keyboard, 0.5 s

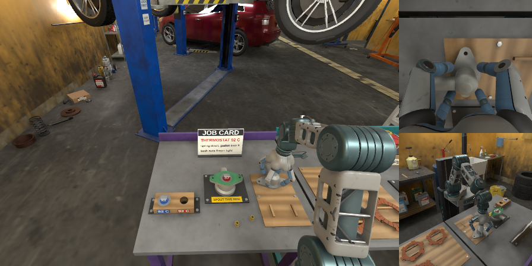R 335 654 517, 0 100 0, -69 0 -72, 74, tips 0 -47 157, 46 0 158, 0 46 157, -47 0 157. Base. Camera 1558, 0 61 79, 100 0 0

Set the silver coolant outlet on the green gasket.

> x41 thumb 0 20 0 index -23 0 0 middle 0 -20 0 ring 22 0 0
